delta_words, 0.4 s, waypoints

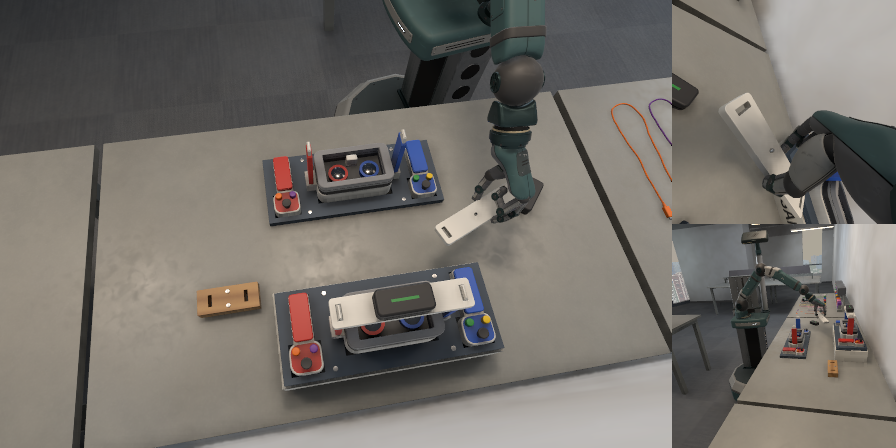R 311 698 332, -30 94 -19, 52 -1 -86, 25, tips 15 18 125, 16 71 125, 7 45 63. Base. Camera 826, 3 92 39, 100 -3 0

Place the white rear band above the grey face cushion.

R left 125 up 56 away 58 cw 10 tipleft 1 close 15t501517497i502484496m500500500 B500500500
